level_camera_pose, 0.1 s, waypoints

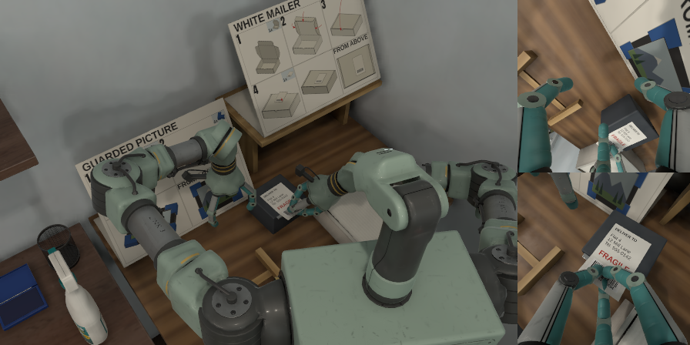R 90 1106 866, -62 76 17, 59 32 74, 5, tips 0 -9 148, 5 3 146, -15 9 148. L -86 1077 847, 0 100 0, -51 0 86, 100, tips 0 58 147, 50 -29 147, -50 -29 147. Base. Camera 2056, 0 75 67, 100 0 0
R523777466438576517559532574005t500500500i500500500m500500500 L479769462500600500449500586100t500500500i500500500m500500500 B500500500

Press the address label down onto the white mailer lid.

R522773468438577517560532574004t500516490i484490488m523486486 L479769462500600501449500586101i501499500m500499500 B500500499
